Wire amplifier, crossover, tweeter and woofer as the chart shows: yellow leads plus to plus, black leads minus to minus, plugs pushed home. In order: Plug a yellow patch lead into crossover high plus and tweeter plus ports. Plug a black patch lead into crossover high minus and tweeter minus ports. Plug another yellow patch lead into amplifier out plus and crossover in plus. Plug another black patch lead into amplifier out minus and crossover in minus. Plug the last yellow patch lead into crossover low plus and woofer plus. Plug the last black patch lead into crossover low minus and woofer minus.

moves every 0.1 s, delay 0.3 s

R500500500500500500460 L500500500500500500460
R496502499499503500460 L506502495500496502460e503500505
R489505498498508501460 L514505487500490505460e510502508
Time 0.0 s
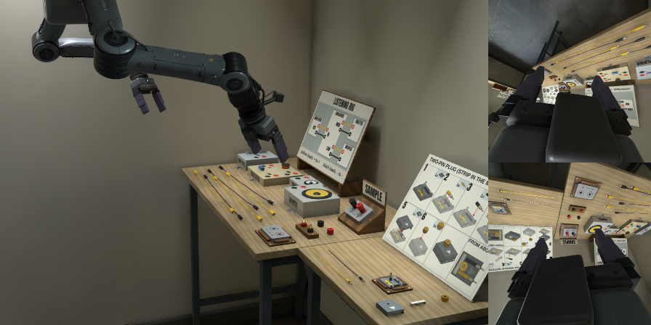C516 R515612663534586538431496572094e420538622 L412614828542585467549510587094e312553833

R480509498497515502500 L521508478499484509500e521513499
R473512498495521502460 L527510470499478512500e534523488
R466516499495526503466 L530511465499475515500e544524491
R462518501495529503500 L529510464500474516500e554519502
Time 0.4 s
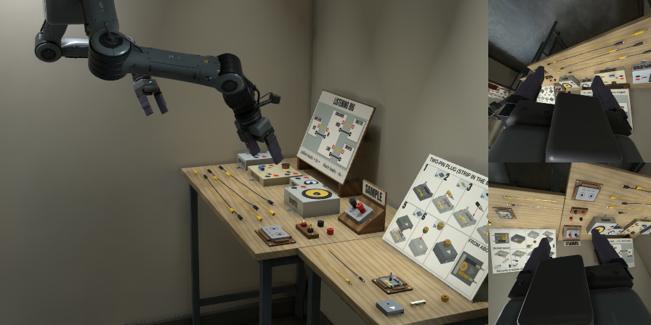C516 R510614662537587531440497580068e414540621 L417616822539588472535514593094e317556835

R459521504496531503500 L525509466500474515460e559515505
R458523506496532503500 L520508469500476514460e560512500
R459523508497531502500 L515506473501480512500e560502511
R460523510497529501500 L511504478502483510500e562486532
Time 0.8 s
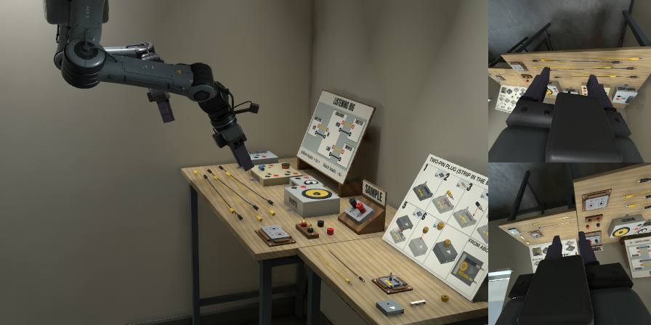C516 R494622662541591507480502598034e397546624 L430621807527595484493518598060e339565834

R459524511498529502500 L505505484502484509500e562476539
R457525513498530502500 L500506487502485508500e557474530
R454526515497531501500 L496507489504486507500e550476518
R451526516497532500500 L495508492505487505500e541481508
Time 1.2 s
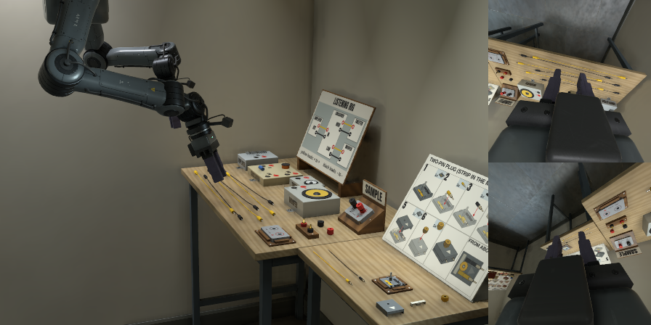C516 R476633666536592485526506596034e383551631 L435624797515599492464513592034e366561844

R451525516497533499500 L494509494506488502500e531487501
R449526516497533499500 L493512497508489500500e522494495
R447525517497532499500 L493514499509489498500e516498491
R446524518496532499500 L494517501510489496500e509505487
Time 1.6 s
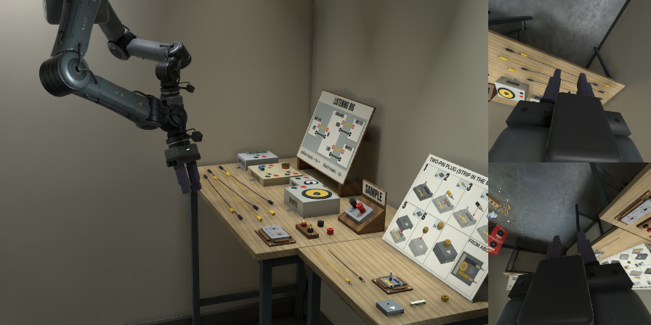C516 R454644673524591466568509573034e390552631 L434627793509600503445503584034e384552849

R444522518496532498500 L496521503512489493500
R443520517496531497500 L499526504513489491500
R441518514496532497500 L502531504514488489500
R440516514496532497500 L507536505516486486500
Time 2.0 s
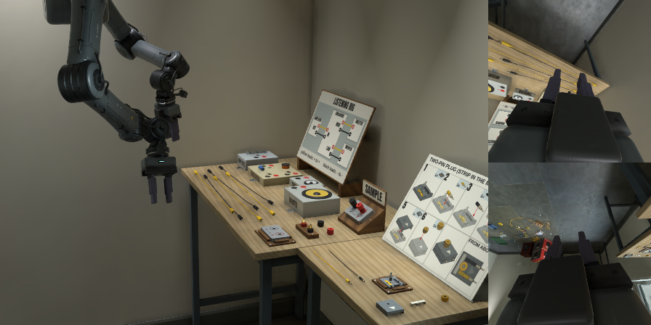C516 R430655680506589454595509531034e395559640 L431635794513597521432494573034e388554844

R441512512496530497500 L510538505517485484500
R446509508497528497500 L513538505516485484500
R454506505497523497500 L515535503514487486500
R466504503498516498500 L513527501510491489500
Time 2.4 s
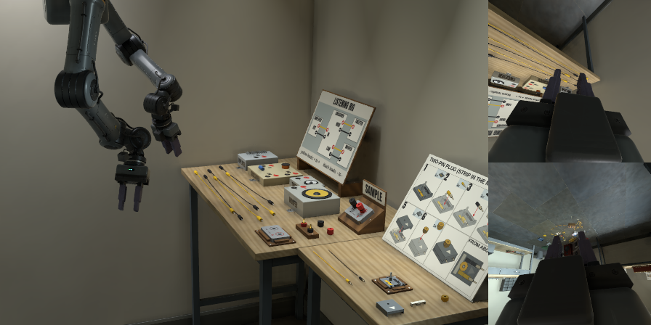C516 R404662686488586450598504483034e386565651 L434650796524585547417493555034e392558833

R480502502499511499500 L510517501506494492500
R490500501 L504507501503497496500
R498500500
L500500499
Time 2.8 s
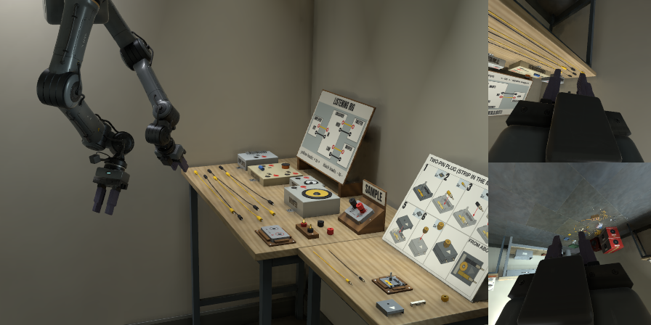C516 R388664687477585452590500456034e374564655 L439663798528571564409500541034e399560815

hold
B501499501
B506497507
B515494516
B524491526
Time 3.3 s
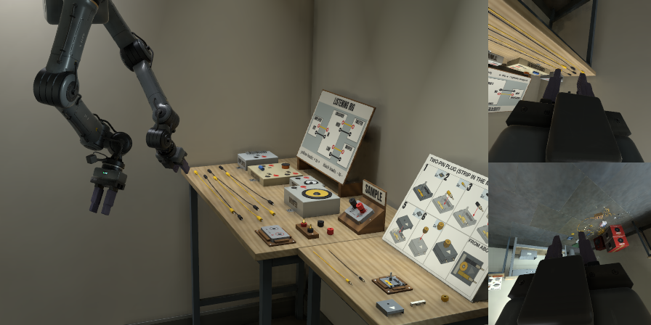C516 R387664687476585453590500456034e374564655 L439663798529570565408500540034e399560814

B532488535
B539485543
B546483550
B552481557
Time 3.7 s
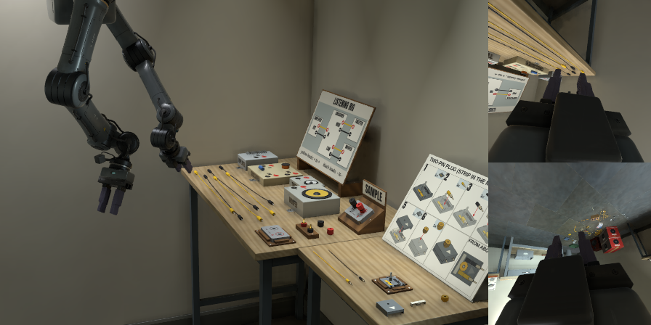C516 R399664688479585451592500461034e391564656 L444663801525571566406500535034e403560816

B557479562
B560478565
B562478568
B563478570
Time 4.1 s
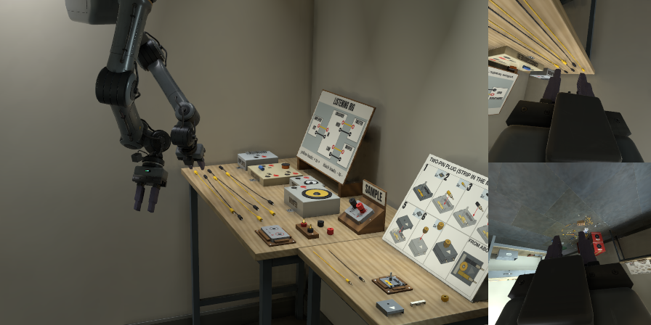C516 R430664694488585449597500477034e429564662 L456663814514571569402500519034e414560822

B564478570
B562478567
B559479565
B556480561
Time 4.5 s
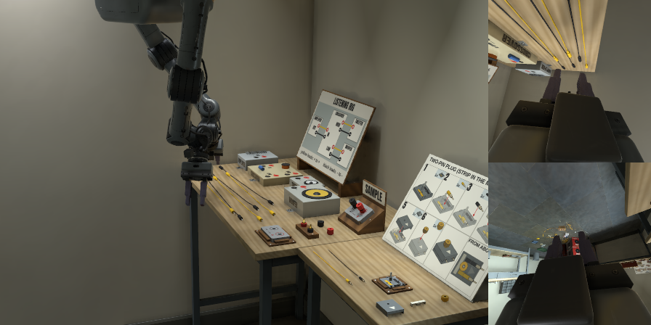C516 R468664710499585447600500498034e474564678 L468663832499571571400500498034e425560831

B551481556
B545483550
B538486543
B531488534
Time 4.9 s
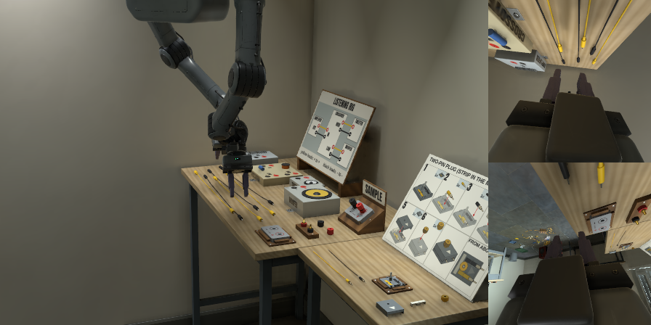C516 R499664731509585448598500517034e510564700 L476663851485571569402500478034e434560842

B523491525
B515494516
B506498507
hold
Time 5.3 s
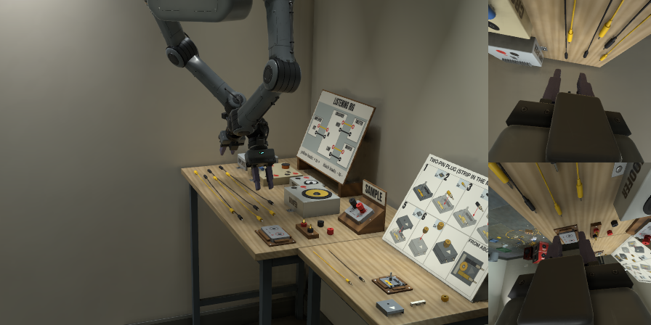C516 R516664748515585449596500529034e529564716 L478663864476571567406500467034e437560848

hold
hold
hold
hold
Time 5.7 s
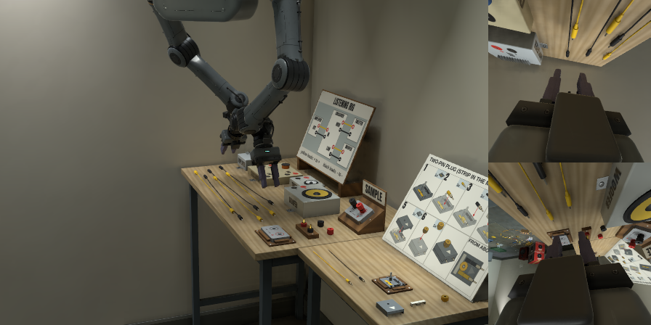C516 R518664750516585450595501531034e531564718 L478663865475571566406500465034e437560849

hold
R500502500 L500502500
R500508500e500508500 L500508500e500508500
R499516500e501517500 L500516500e499517500
R499522500e499521500 L499522500e500521500
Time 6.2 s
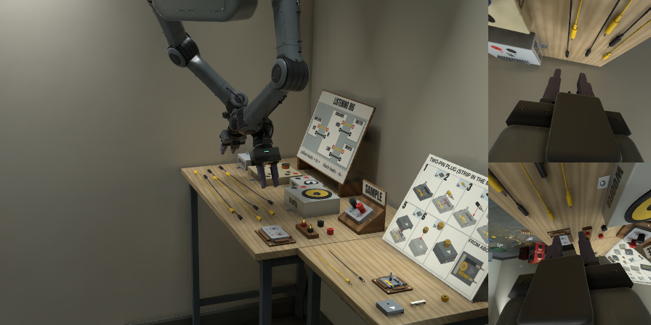C516 R519664750516585450595500531034e530564718 L478663866475571566406500465034e438560849

R500524500e496521500 L500524500e503520498
R500523499e496521500 L500523500e503520498
R500518500e502520500 L500518500e498520501
R501511501e508516499 L500511500e495517503
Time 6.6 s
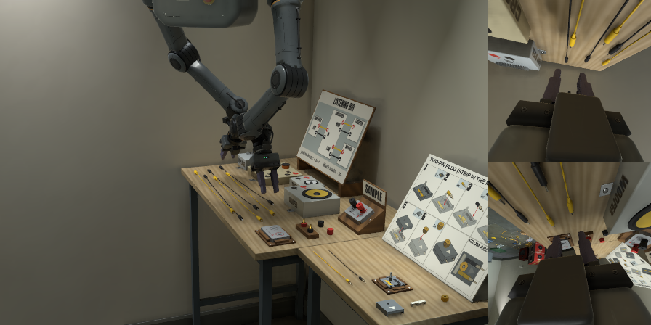C516 R519672751516585450595500531034e529572718 L478671866475571566406500465034e439568848

Re506507499
R500500499
hold
hold
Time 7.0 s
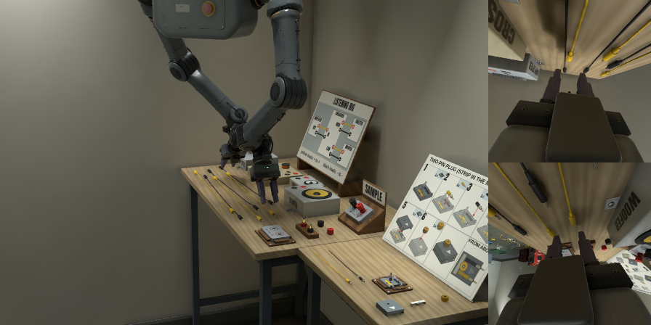C516 R519678751516585450595500531034e531579718 L478678866475571566406500465034e437575849

hold
R501502503498500499486 L500506502500501500486
R503504506496499499500 L500512503
R503505506494499498500 L501514504
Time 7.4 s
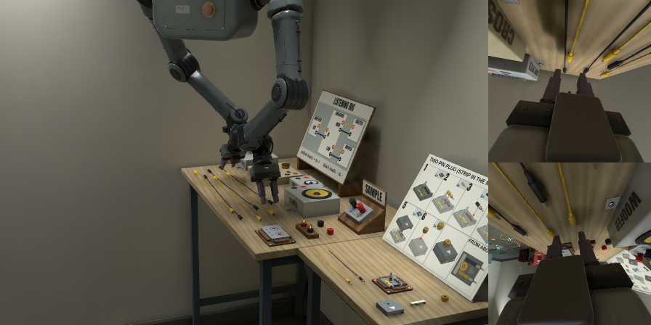C516 R519678750516585450595500531034e531578718 L478678866475571566406500465034e438574849

R502505503492499497500 L501513501
R502506501492499497500 L500510500
R502506501492499498500 L499508500
R501505501493499498500 L493505497
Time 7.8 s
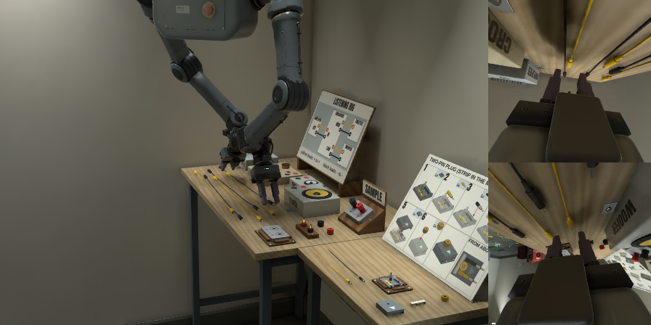C516 R520680752519580444595500532033e532582726 L479683867475570567406500465027e442575846

R501506501494499498500 L489502495
R501509500496499499500 L491503497
R500510501 L497504500
R500509500 L501503500
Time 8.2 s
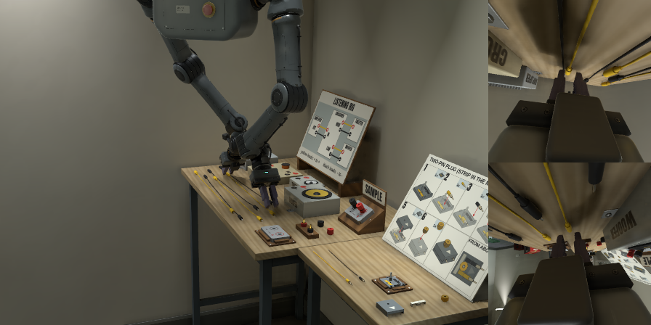C516 R520683753524573436594500534020e531584734 L477685866476571567406500465020e441575845

R500507499 L501502499
R500504499500500500500 L500502500
hold
hold
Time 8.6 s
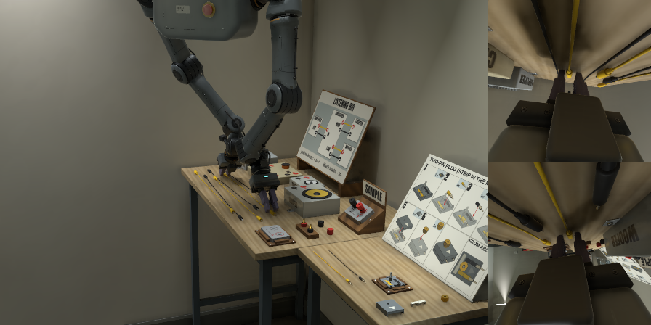C516 R521687753524571434594500535020e527585736 L475687865476571567406500465020e441576844

hold
hold
hold
hold
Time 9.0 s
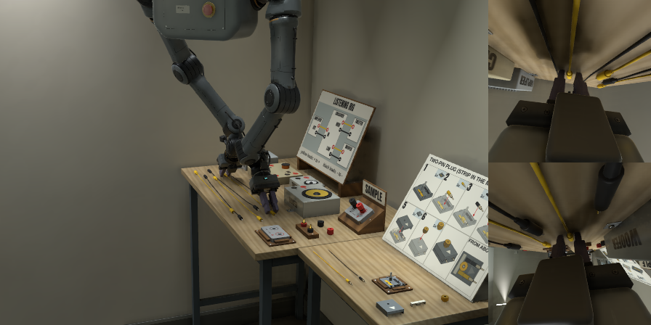C516 R521687752524571434594500535020e526585736 L475687865476571567406500465020e442576844

R500500501500500500480 L500500500500500500480
hold
hold
hold
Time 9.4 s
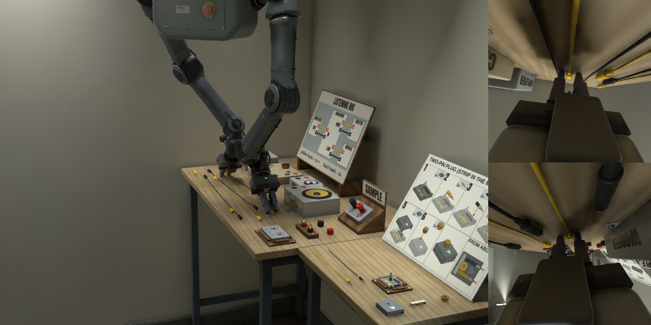C516 R521687752524571434594500535020e526585737 L475687865476571567406500465020e442576844

L500500500
hold
R500495500503500501500 L500495500
R500486501507500502500 L500487499
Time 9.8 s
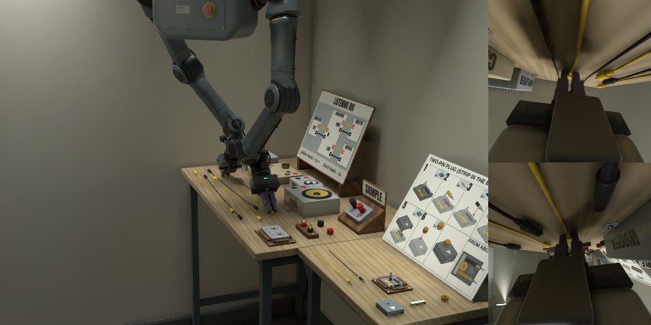C516 R521687753524571434594500535010e526585737 L475687865476571567406500465010e442576844

R501478501512501504500 L501481498499500499500
R501474502518502505500 L504477498498498497500
R503471505521504503500 L507475498495495493500
R506470509521506499500e507480461 L511473497490490487500
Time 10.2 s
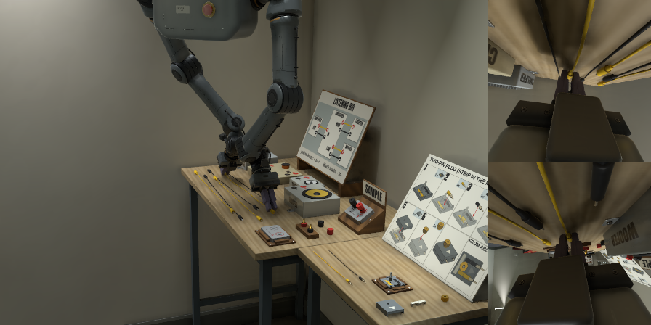C516 R521681753521578442594500534010e532583728 L476682865476571566406501466010e438575848

R508473514520509497500e498481467 L513473498487487483500
R508477516519510497500 L515476498487487482500
R510480518519510496500 L518480496487487482500
R511482520519510496500 L521482495486487481500
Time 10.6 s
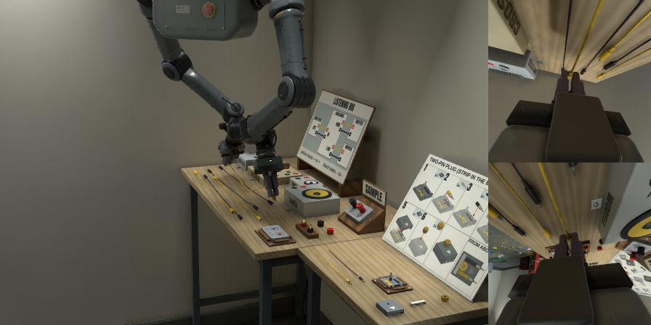C516 R522670756516592464596494526010e535574710 L479672864481581556411510455010e424573856

R513484525518510497500 L524483495486487481500
R515486528518511497500 L526485494487487481500e487499502
R516488531518511497500 L530487493487487481500
R516490533518511498500 L531489493487488482500
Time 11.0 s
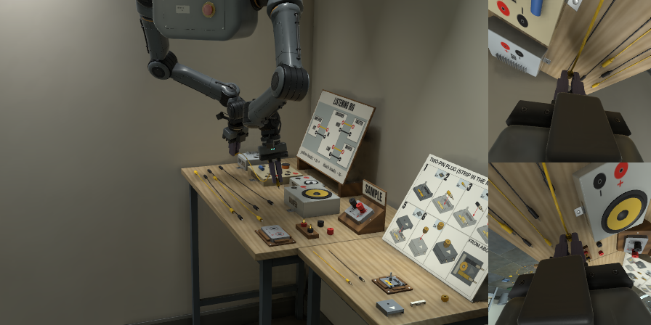C516 R526661765516598488598485508010e526565698 L488663862497593535427522435010e413573857

R518492535518510498500 L533492492486488482500
R519494538518510498500 L535494491486487481500
R519496540519511498500 L536496490487487481500
R519498540519510499500 L537499490487487481500
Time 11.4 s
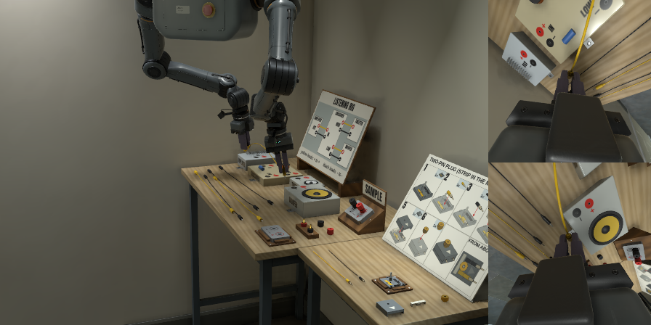C516 R533656779519597511598482487010e520562695 L501657859519597518448525418010e410573856

R520501540520510499500 L538502489486487481500
R521503541521510498500 L538504489487487481500
R521507543521510498500 L539508489487487481500
R522511547521509498500 L542512488487488482500
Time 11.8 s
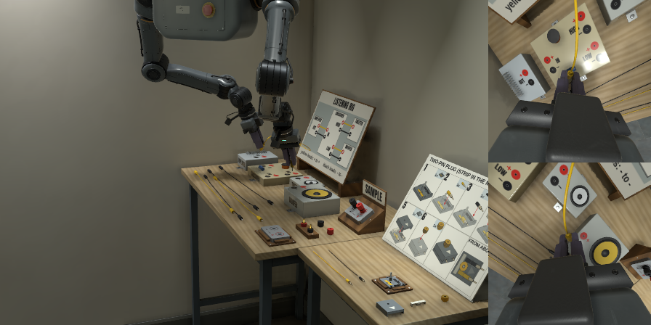C516 R542655796525590535594486468010e517566699 L517656855544590505473518406010e411577851

R522516547518507498500 L543517487490490485500
R520520543511504499500 L539521487494493491500
R515521532505502500500 L529522489498497496500
R509521520 L518521494
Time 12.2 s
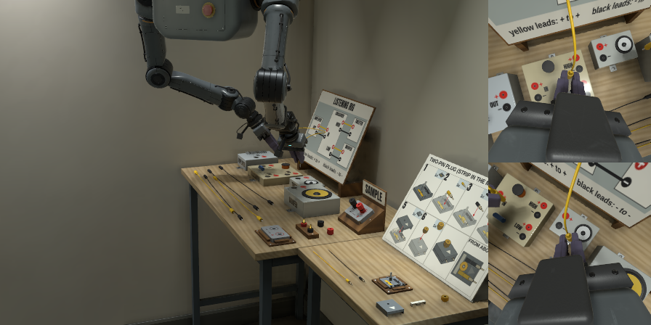C516 R551659816534575557588497452010e516574711 L536660851566575499494503400010e420581842

R503517509 L507518497
R500511503 L502512498
R500506500 L500506499
R500503500 L500503499
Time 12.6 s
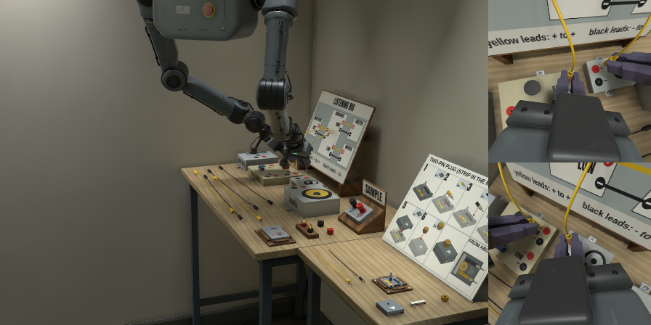C516 R556668828536571561586500449010e519580722 L547669847571570499499500400010e434581837

R500502500 L500503500
R500502500
hold
hold
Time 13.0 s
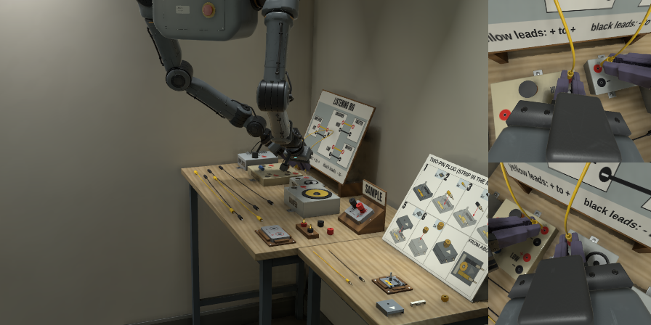C516 R556670829536571561586500449010e519581723 L547672847571571499499500400010e435581836

hold
hold
R500503499501500499500 L499504500499500498500
R499506499 L498507500498500497500
R499506499 L498506500
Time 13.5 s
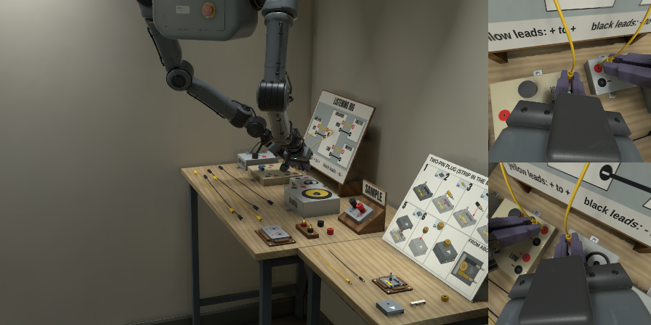C516 R556671829536571561586500449010e519581723 L547672847571571499499500400010e436581836

R500505500 L500504500
R500504500 L501503500
R500505499 L499505500
R499507498 L497507500500500501500
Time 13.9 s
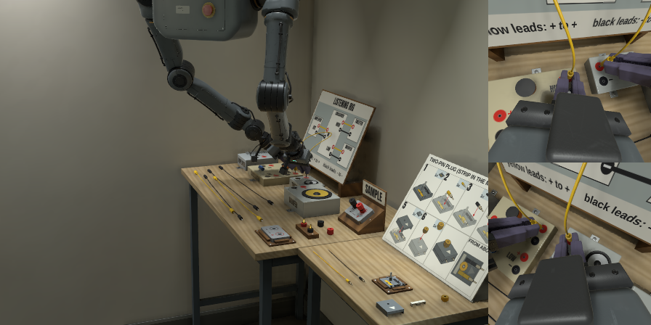C516 R556673829536570562586500449010e519581724 L547674847573569498499499400010e437581836

R498509497498500501500 L496508499500500502500
R498509497 L495509499
R498508496 L495509499500500502500
R498509495498500501500 L494511499500500503500
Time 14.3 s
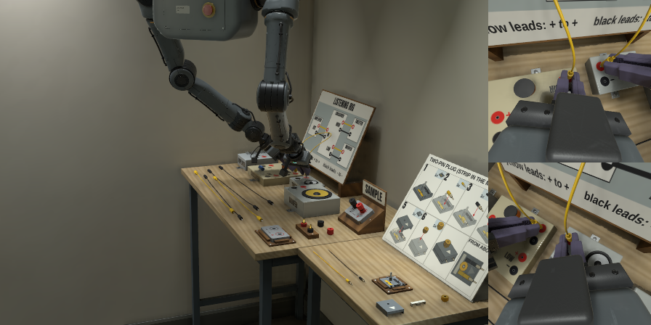C516 R556675828536570562586500449010e519582725 L546676847573569498499499400010e439580835

R497510495 L493512499
hold
R497506495
R498504497 L496505499
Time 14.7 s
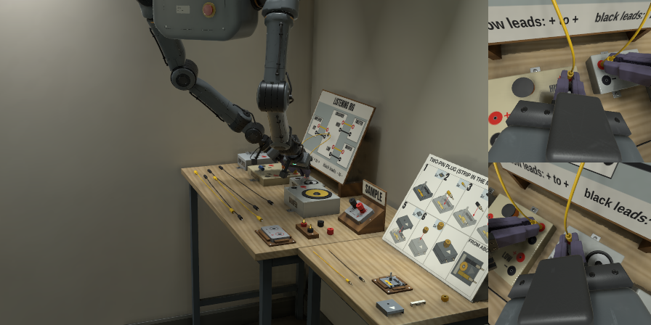C516 R556676828536570562586500449010e519582726 L547678847573569498498499400010e440580835

R499502499499500501500 L498503500500499501500
R500501499500500500500 L499502500
hold
hold
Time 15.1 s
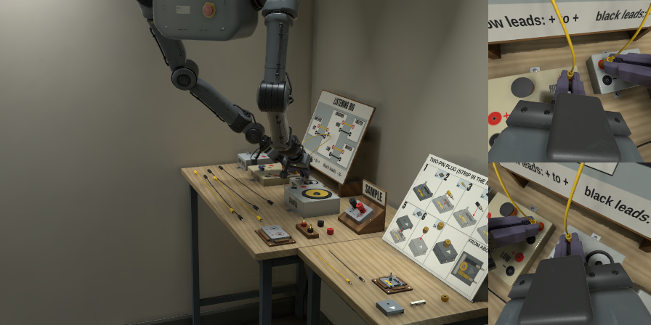C516 R556677828536570562586500449010e519582726 L547678847573569499499499400010e440580835

R499501499499500500516 L499502500500500501516
hold
hold
hold
hold
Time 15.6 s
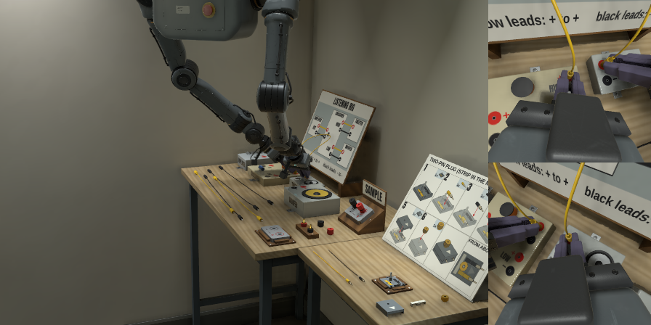C516 R556677828536570561586500449016e519582726 L547678847572569499499499400012e440580835

L500500500
R499499499 L498499500
R494492491 L488492501
R487484481 L475485504e457506513
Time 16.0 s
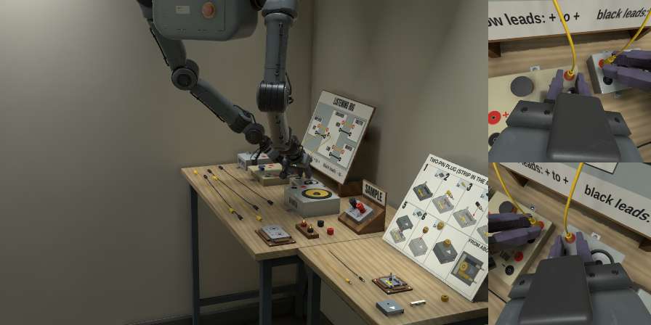C516 R556677828536570561586500449026e519582726 L546678847572569499499499400026e441580835

R477482470497498501500 L459482508502502503500e445503518
R473482464493496501500 L451481513505505507500
R473486464488493501500 L451485514508509512500
R474491468483491501500 L455490514511512517500
